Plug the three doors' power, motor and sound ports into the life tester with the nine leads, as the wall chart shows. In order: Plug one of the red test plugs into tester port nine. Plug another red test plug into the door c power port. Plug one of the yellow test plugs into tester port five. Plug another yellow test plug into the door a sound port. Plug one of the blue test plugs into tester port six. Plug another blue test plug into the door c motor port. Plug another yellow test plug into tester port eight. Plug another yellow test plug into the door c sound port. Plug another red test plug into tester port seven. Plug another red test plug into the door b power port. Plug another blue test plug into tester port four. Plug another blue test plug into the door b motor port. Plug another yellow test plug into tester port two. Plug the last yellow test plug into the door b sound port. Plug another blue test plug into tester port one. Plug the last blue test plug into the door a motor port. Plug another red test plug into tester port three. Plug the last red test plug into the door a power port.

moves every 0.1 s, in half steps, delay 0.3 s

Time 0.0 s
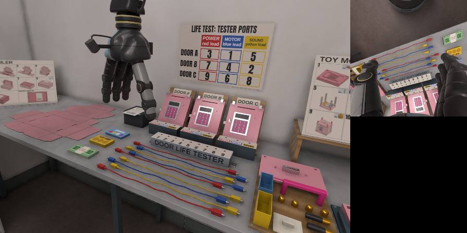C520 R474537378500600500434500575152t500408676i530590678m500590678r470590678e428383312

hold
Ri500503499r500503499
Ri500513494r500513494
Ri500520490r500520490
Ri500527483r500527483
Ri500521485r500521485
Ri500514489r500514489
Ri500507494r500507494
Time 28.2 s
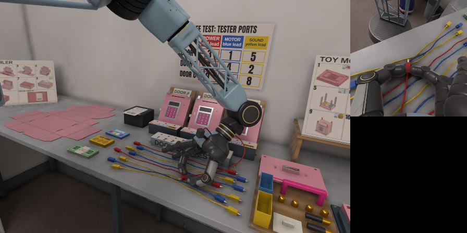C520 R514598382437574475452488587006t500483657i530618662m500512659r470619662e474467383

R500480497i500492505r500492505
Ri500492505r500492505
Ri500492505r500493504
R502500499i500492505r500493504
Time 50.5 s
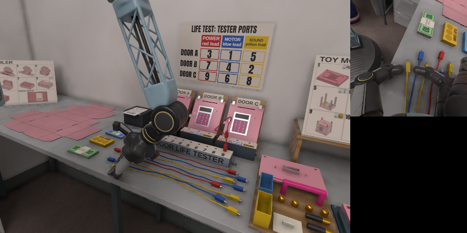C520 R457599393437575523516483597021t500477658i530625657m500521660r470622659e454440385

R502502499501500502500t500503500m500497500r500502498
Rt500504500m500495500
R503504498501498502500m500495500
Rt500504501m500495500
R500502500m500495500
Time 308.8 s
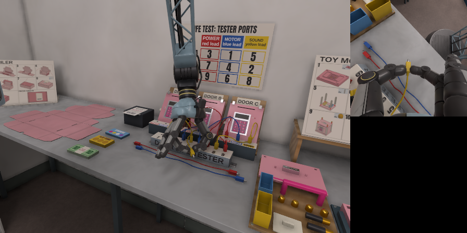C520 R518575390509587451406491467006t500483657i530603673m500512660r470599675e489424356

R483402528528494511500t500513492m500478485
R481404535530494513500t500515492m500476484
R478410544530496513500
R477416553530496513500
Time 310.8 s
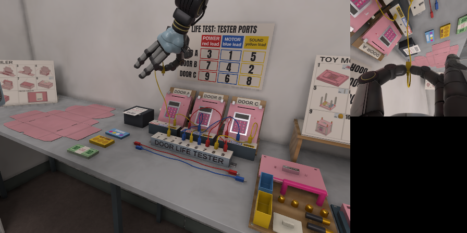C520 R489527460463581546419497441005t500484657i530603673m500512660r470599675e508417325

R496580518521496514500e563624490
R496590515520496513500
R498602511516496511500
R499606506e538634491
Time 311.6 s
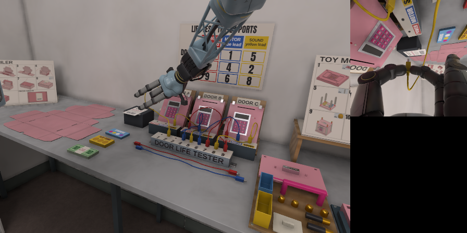C520 R486563469449563559423499436005t500484657i530603673m500512660r470599675e528467324

R499538498
R502518499t500513493m500477485
R502508499t500510495i500503498m500482489r500499500
Rt500507497i500502498m500486493r500498501
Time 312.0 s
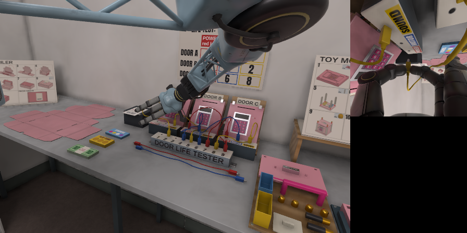C520 R485577469449562560423499436005t500484657i530603673m500512660r470599675e530484323

R500500500i500503498m500487494
Ri500505497m500487493r500498501
Rr500499500
hold
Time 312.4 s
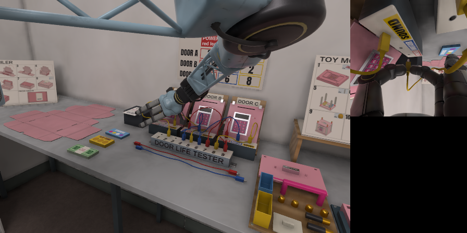C520 R486578469450562560423499436006t500483657i530601675m500512661r470598676e529484323

hold
R495504504494500495500r500499500e495488514
R490510507489500488500e483464538
R489516508489500488500t500508496i500501499m500486492r500498500e480460543
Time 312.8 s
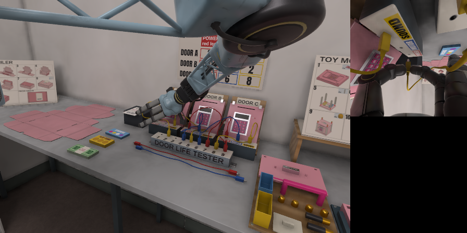C520 R486578469450562560423499436006t500483658i530607671m500512661r470596676e529484323

R492518506491500492500r500499500e481466537
R498516501494500495500m500487493e488488524
R498510501e494496509
R500506500e498502504
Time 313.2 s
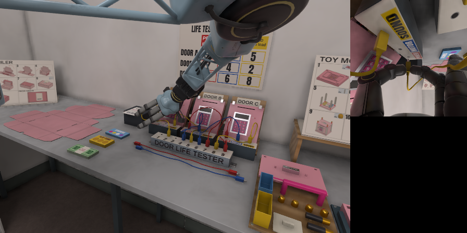C520 R484581470454570555423500436006t500483658i530605672m500512661r470594676e526478330

Rt500509496m500484491e500504503
R500504500t500510494m500482489
Rt500512494m500480488
Rt500514492m500476485
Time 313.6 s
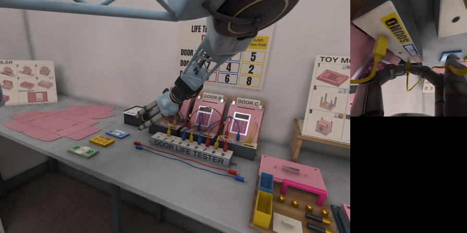C520 R484583470455571554423500436006t500483657i530603673m500512661r470594676e526478331

R501504502500490500500t500515491m500474483
R501506502500480500500
R501508502500482500500
hold
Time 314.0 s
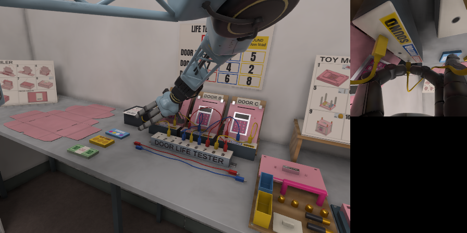C520 R484583470453571553425500434005t500484657i530603673m500512660r470594676e526479331

R500506500
hold
R500506500500502500500
R500508500500510500500
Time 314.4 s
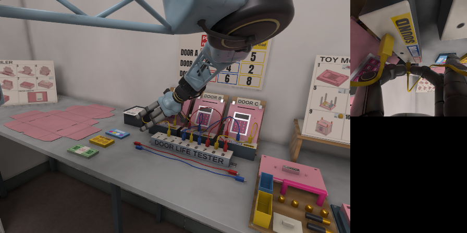C520 R484583470449571549430500428005t500484657i530603673m500512660r470594676e525483332

R499510498500520500500
R499510498500516500500
R500510500500508500500
hold
hold
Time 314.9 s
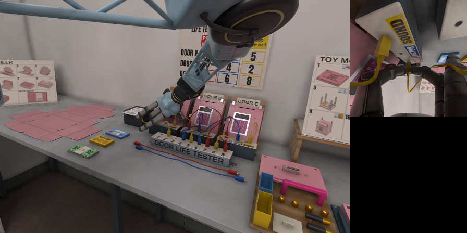C520 R484583470454571553424500435005t500484657i530603673m500512660r470594676e526479331

R500512503500488500500
R501514502500478500500
R501514502500484500500
hold
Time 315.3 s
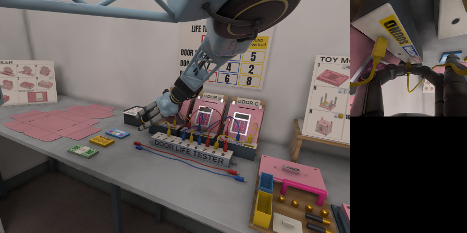C520 R484583470454571554424500436005t500484657i530603673m500512660r470594676e526480331

R501512502500498500500
hold
hold
R500504500t500514492i500506496m500475484r500501500
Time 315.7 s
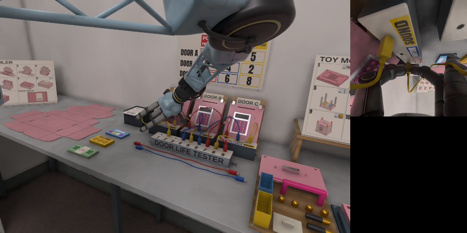C520 R484583470450571550430500429005t500484656i530603673m500513660r470594676e525483331

R500498500t500510495m500482489r500508496
Rt500501499i500512492m500496496r500520489
Rt500494501i500519486m500507500r500522487
R500500500t500493501m500508500r500520486
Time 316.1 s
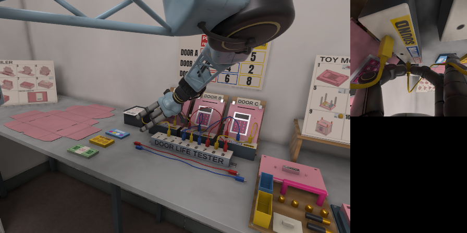C520 R484583470449571549430500428005t500484657i530604673m500512660r470595676e525483331

Rt500494501i500509493m500508500r500513490
R498498501496504498500i500505496m500504501
R496496501494508495500t500499500i500504496m500501500
R492494503489512488500
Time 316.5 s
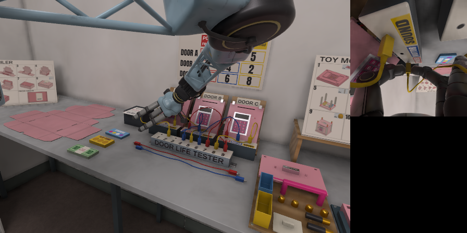C520 R484583470449571549430500428017t500479657i530620661m500519660r470619661e525483331

R492492503486516485500i500503497
R496492501490512490500i500505496
R499498498
Ri500502498
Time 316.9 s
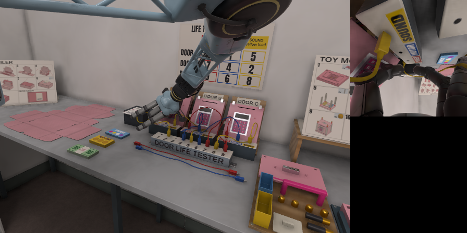C520 R483582471457576548425500433021t500477657i530621660m500521660r470625657e522470337

hold
hold
hold
Rt500503500m500497500
